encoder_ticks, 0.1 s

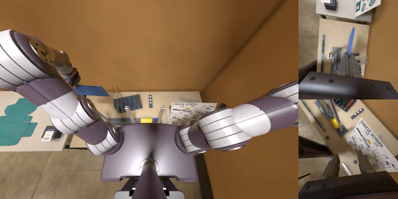R joints 74 3 49 103 -152 -51 -159, 202 -382 1208, 25 44 -87, 89 -45 3, 50. L joints 33 21 -11 121 -23 36 -110, 367 451 1339, 8 33 -94, 100 -8 6, 5. Torso joints 978. Base. Head 0 62. Camera 6 -2 1835, 47 0 -88, 0 -100 0
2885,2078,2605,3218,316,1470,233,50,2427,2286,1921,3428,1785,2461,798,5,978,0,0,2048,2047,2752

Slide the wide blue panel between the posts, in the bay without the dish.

2884,2076,2605,3220,316,1470,234,50,2429,2288,1921,3426,1788,2463,795,0,979,8,-53,2048,2049,2752
